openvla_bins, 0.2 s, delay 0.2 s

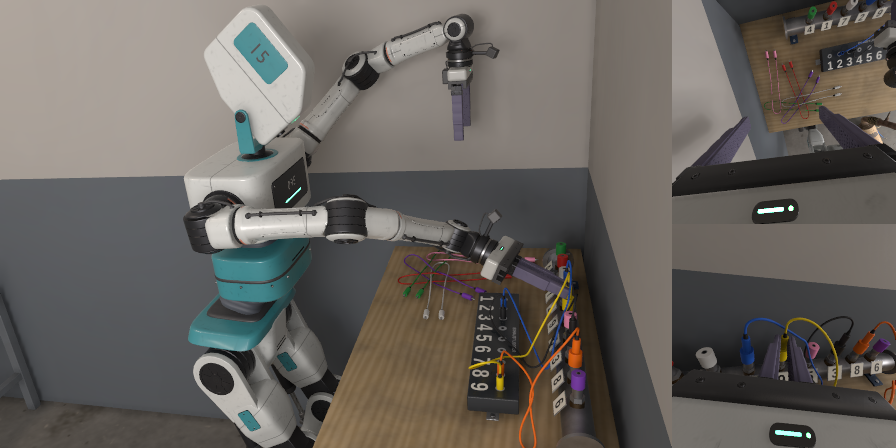R 485 138 1319, 84 43 -33, -50 39 -77, 13. L 336 -254 1648, 11 92 38, -31 40 -86, 128. Base. Camera 1659, -11 -92 -39

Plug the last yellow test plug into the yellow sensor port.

128 127 128 127 128 128 53 128 128 128 128 128 128 255 128 128 128
